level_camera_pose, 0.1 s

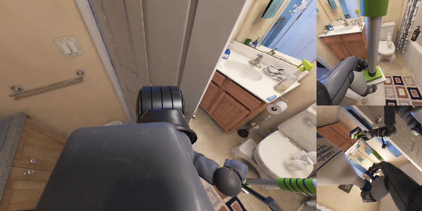R 411 385 -237, 93 0 38, -38 0 93, 57, tips 16 11 124, 24 83 125, 8 83 125, -10 43 56, -22 42 51. L 352 562 30, 34 89 -30, -66 0 -75, 48, tips 15 -15 124, 20 -78 125, 3 -77 125, -12 -77 122, -28 -89 109. Base. Head 86 52. Camera 1519, 0 79 62, 100 0 0
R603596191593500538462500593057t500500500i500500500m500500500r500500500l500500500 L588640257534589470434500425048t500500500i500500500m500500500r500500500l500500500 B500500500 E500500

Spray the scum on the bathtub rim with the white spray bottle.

R602596190593500538462501593042t495510499i499493500m499498500r500500499l501499500 L588640257534589470434500425034t502464490i500522495m501512497r500503500 B500500522
